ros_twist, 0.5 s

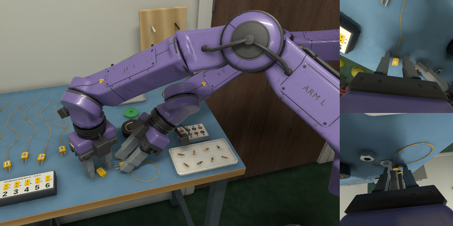R 568 256 19, 44 57 -69, -79 61 0, 36. L 612 301 14, 0 0 -100, -32 -95 0, 36. Camera 228 650 585, 37 -68 -63, -87 -49 1

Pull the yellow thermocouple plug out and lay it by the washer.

right_twist: {linear: {x: -0.035, y: -0.026, z: 0.098}, angular: {x: 0.00, y: 0.00, z: 0.00}}
right_gripper: {position: 0.036}
left_twist: {linear: {x: -0.006, y: 0.012, z: 0.096}, angular: {x: 0.00, y: 0.00, z: 0.00}}
left_gripper: {position: 0.036}
